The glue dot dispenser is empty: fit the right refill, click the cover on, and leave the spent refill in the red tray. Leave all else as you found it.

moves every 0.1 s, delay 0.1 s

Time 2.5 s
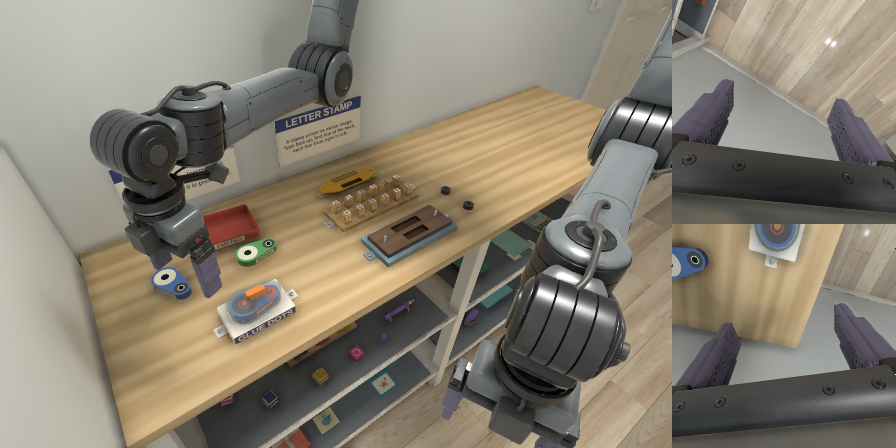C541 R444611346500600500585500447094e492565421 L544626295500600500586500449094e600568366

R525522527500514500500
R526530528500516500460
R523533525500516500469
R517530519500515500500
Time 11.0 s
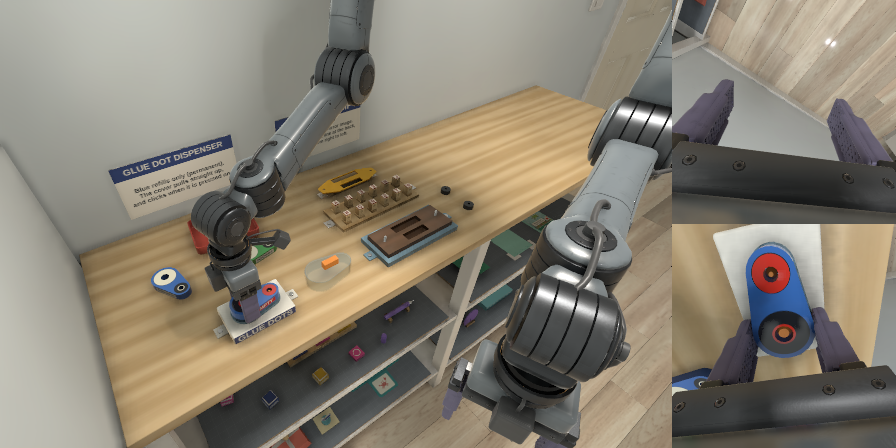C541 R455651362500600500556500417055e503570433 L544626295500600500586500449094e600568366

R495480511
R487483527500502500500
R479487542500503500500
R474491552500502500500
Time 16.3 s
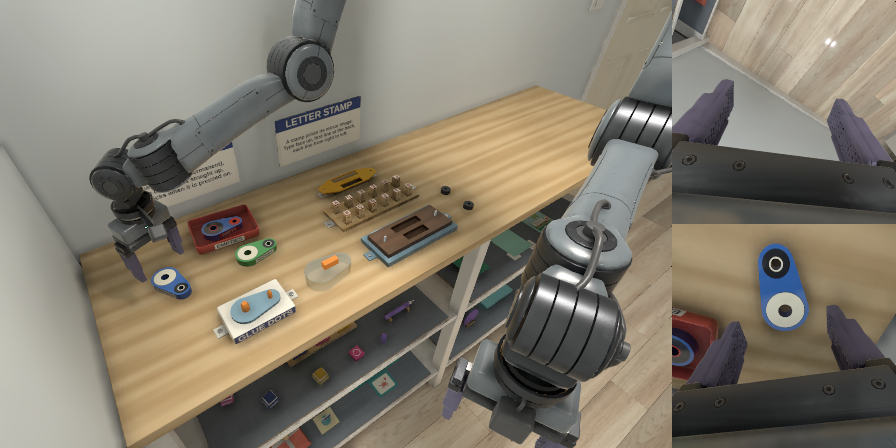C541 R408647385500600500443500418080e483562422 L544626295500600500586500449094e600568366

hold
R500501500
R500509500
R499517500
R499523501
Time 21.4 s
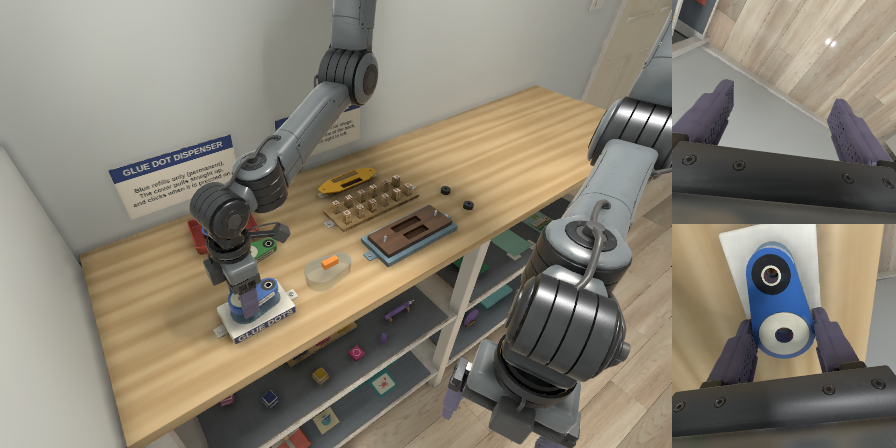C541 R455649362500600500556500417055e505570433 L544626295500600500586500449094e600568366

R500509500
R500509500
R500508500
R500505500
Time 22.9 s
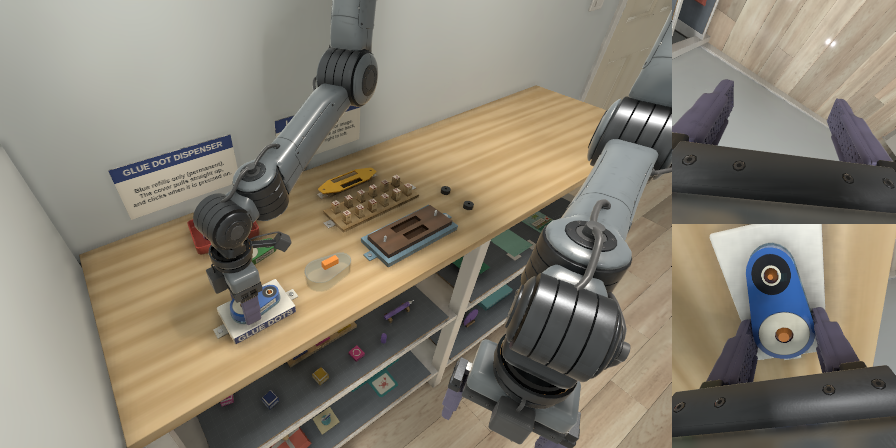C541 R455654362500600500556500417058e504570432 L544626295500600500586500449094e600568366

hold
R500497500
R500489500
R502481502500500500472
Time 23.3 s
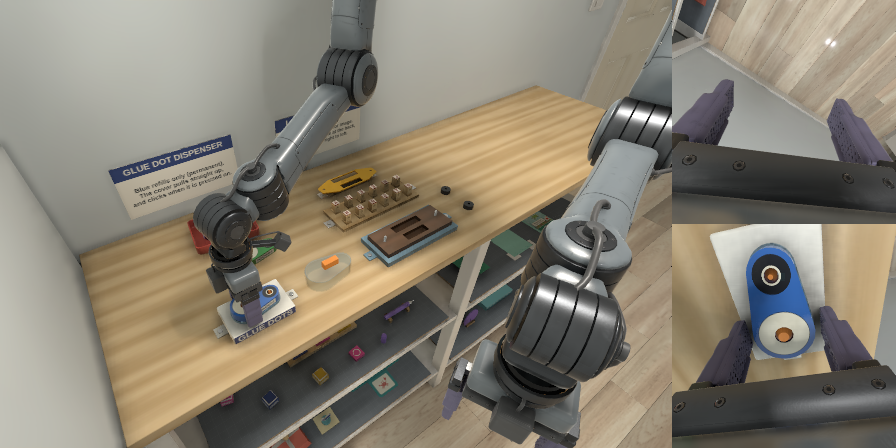C541 R455653362500600500556500417068e504570432 L544626295500600500586500449094e600568366

R505478504
R513479510
R527481518
R539486527
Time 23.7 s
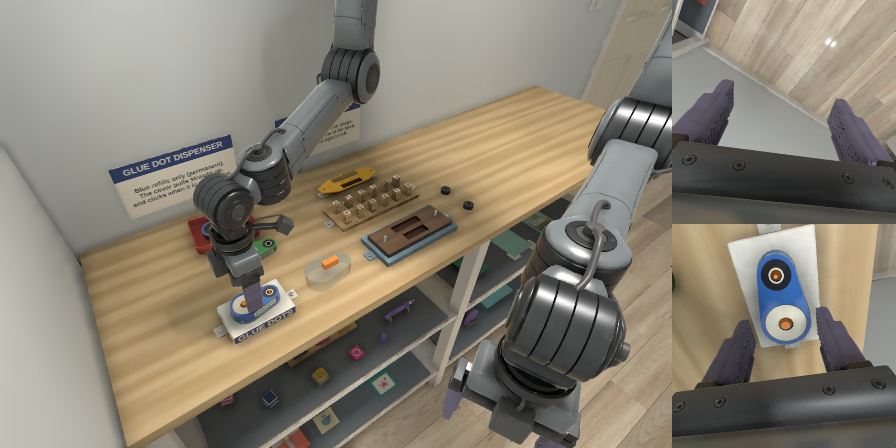C541 R458644364500600500556500417054e507571438 L544626295500600500586500449094e600568366

R546491532
R548495533
R547499532
R543501530
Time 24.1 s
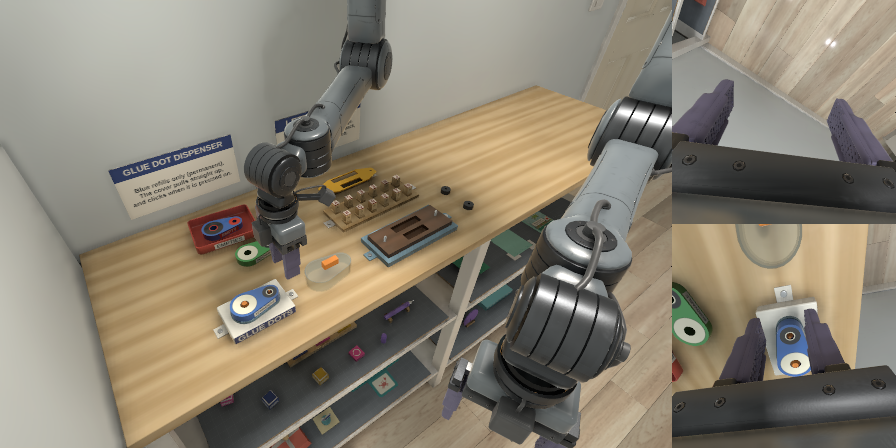C541 R477639377500600500556500417040e515571457 L544626295500600500586500449094e600568366

R535503525
R526505518
R517506511
R509506506
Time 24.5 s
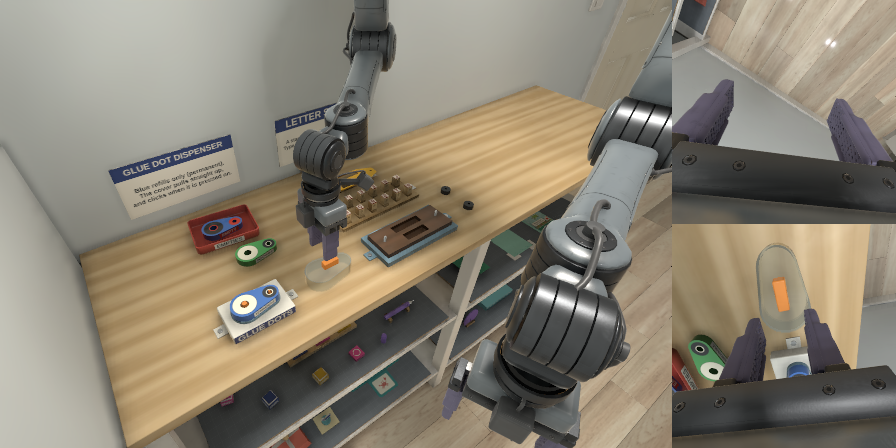C541 R493640388500600500556500417040e519568471 L544626296500600500586500449094e600568366

R503503502
hold
hold
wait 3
R499501499
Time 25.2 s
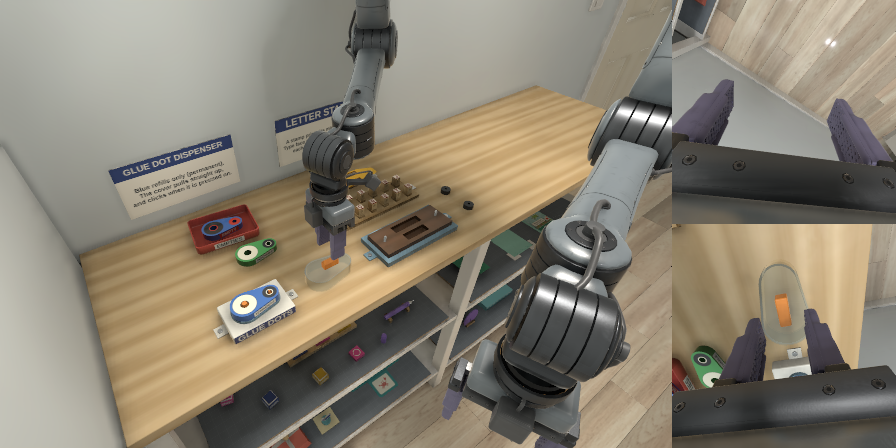C541 R495642389500600500556500417040e520567473 L544626295500600500586500449094e600568366

hold
hold
hold
R500507500
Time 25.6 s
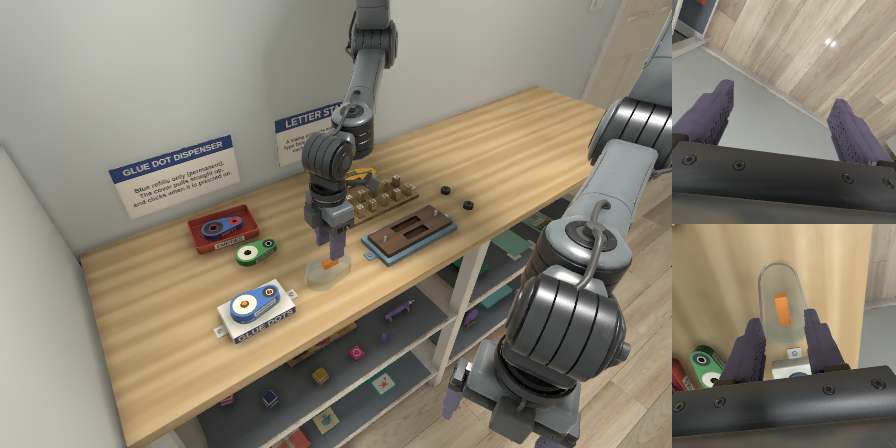C541 R495642389500600500556500417040e520567473 L544626295500600500586500449094e600568366

R500515500
R500519500
R499521500
R499517500
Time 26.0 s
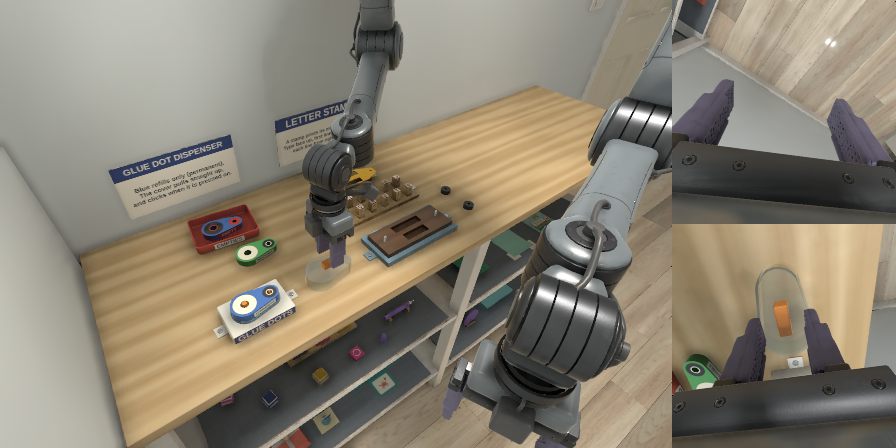C541 R495649389500600500556500417040e523568471 L544626295500600500586500449094e600568366

R500511500
R500506500
hold
hold
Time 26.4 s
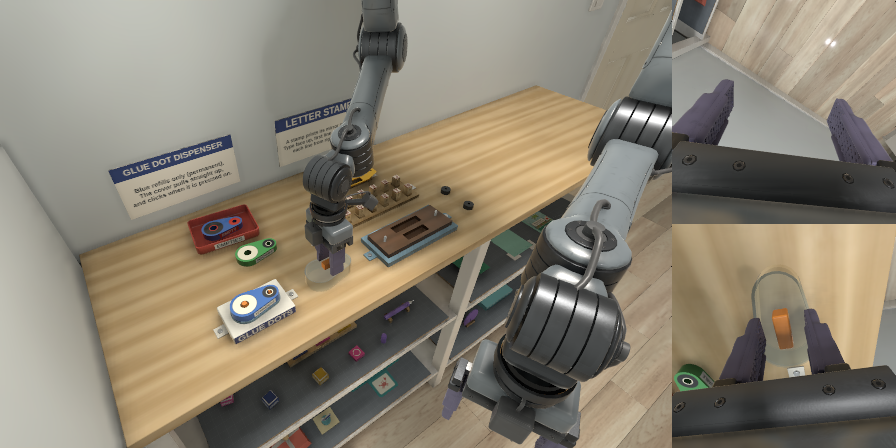C541 R495653389500600500556500417040e524568468 L544626295500600500586500449094e600568366

R500500501500500500460
hold
hold
hold
hold
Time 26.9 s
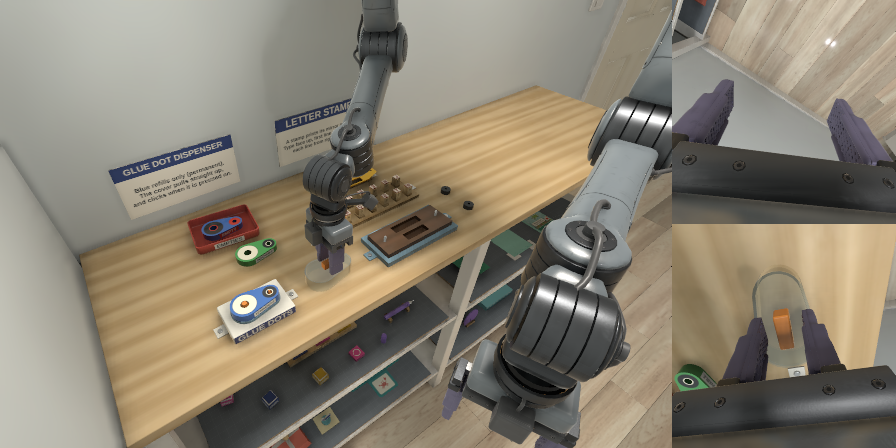C541 R495653389500600500556500417036e524568468 L544626295500600500586500449094e600568366

hold
hold
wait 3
R500490500
R500481500
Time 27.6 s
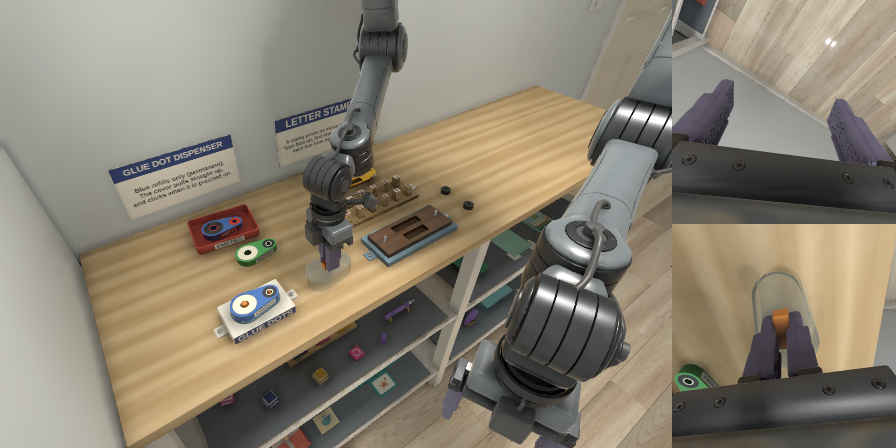C541 R495653389500600500556500417013e524568468 L544626295500600500586500449094e600568366

R499476499
R496474497
R485474490
R473476481
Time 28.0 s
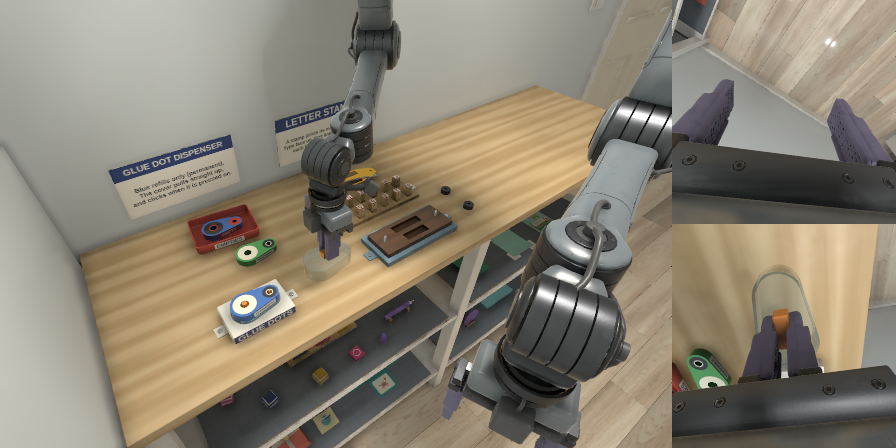C541 R494645389500600500556500417013e521568472 L544626295500600500586500449094e600568366

R462482473
R456489469
R455495468
R457499470
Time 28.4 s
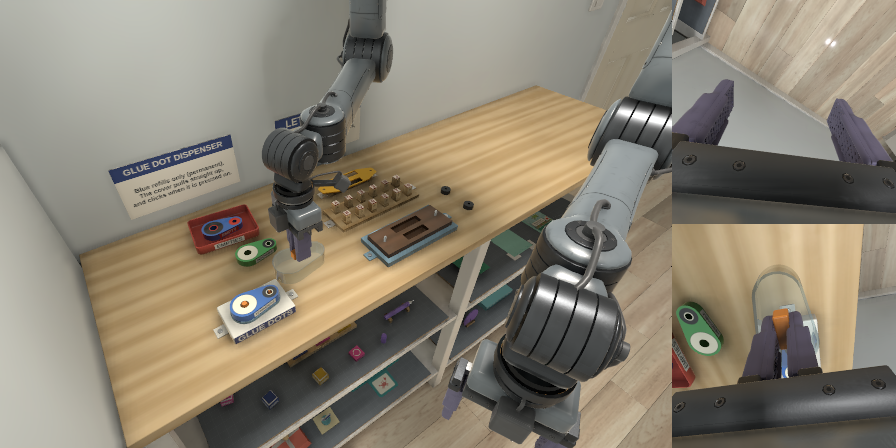C541 R478635378500600500556500417013e515571459 L544626295500600500586500449094e600568366

R464504475
R472507481
R483508488
R491508494
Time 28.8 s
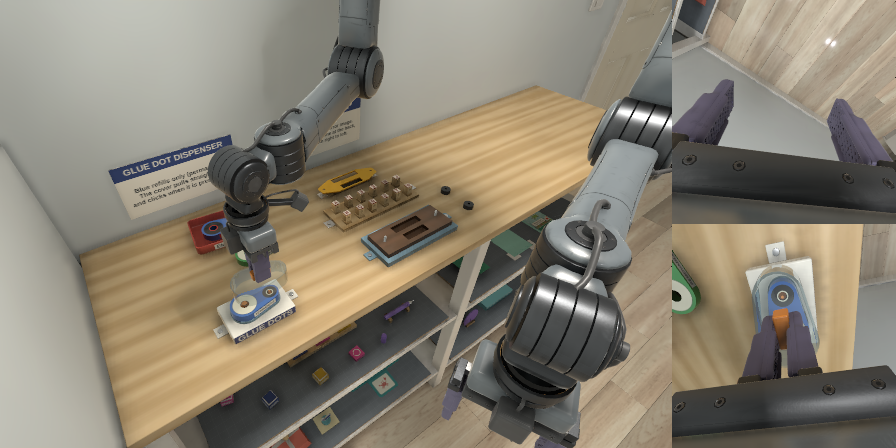C541 R462636367500600500556500417013e508571443 L544626295500600500586500449094e600568366

R497505498
hold
hold
R499505500
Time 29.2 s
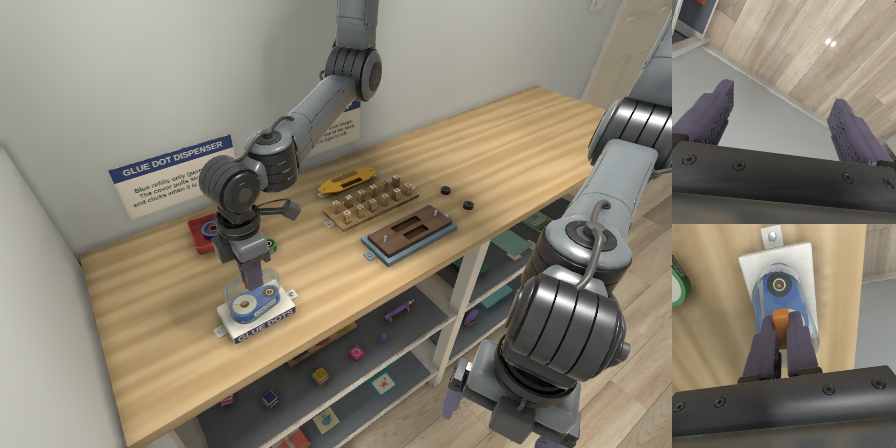C541 R460639365500600500556500417013e507571441 L544626295500600500586500449094e600568366

R499510500
R500513500
R500514500
R500512500
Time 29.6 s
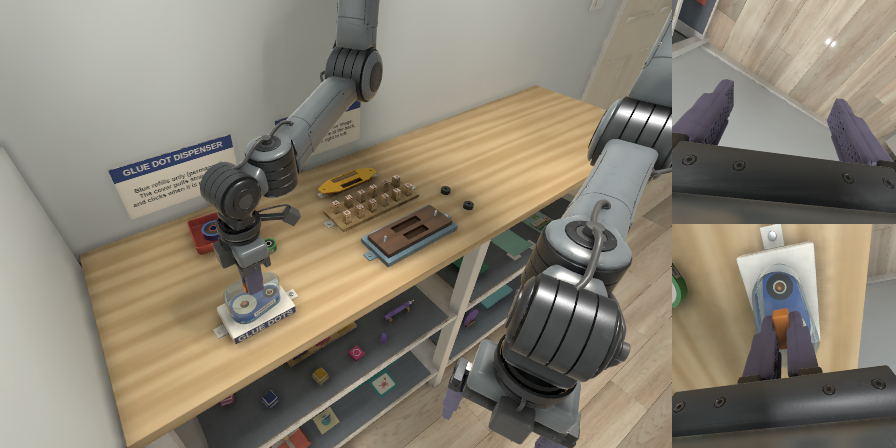C541 R459642365500600500556500417013e508571439 L544626295500600500586500449094e600568366

R500508499
R500507499
R500506500
hold
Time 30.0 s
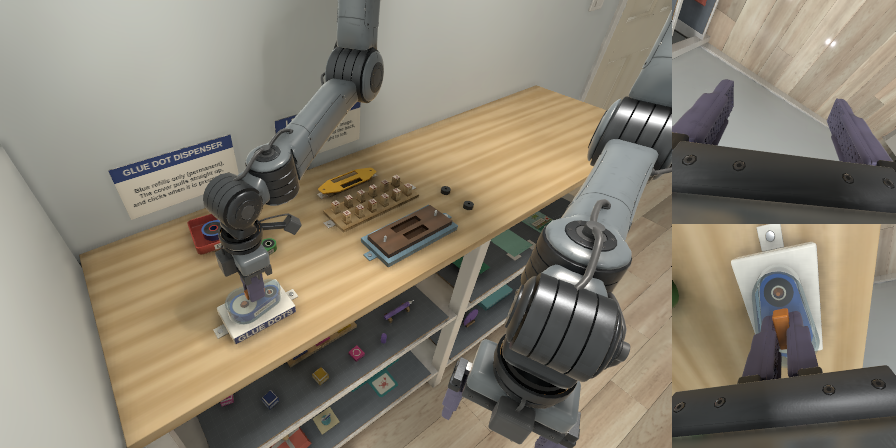C541 R460647365500600500556500417013e508571438 L544626295500600500586500449094e600568366

hold
R500504500
R500507500
R500509500
R500510500
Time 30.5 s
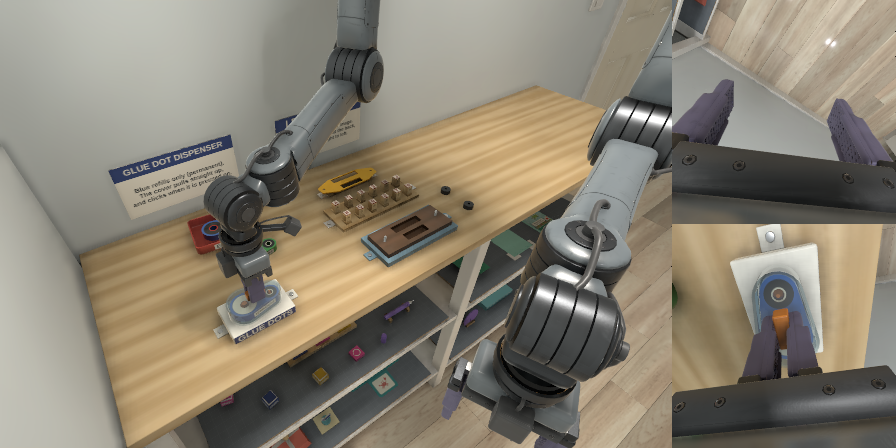C541 R460648365500600500556500417013e508571438 L544626296500600500586500449094e600568366

R500511500
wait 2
R500507500
R500504500
R500501500
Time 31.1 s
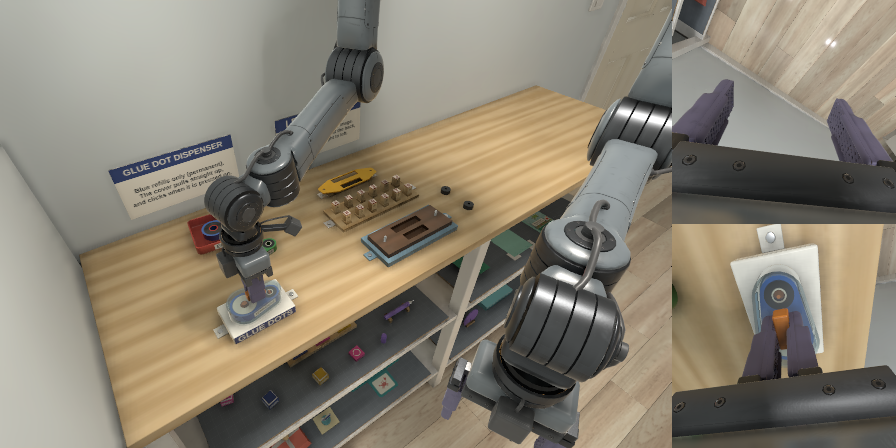C541 R460648365500600500556500417013e508571438 L544626296500600500586500449094e600568366

R500499499
R500498499
hold
hold
R500500500
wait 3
R500500500500500500527
hold
hold
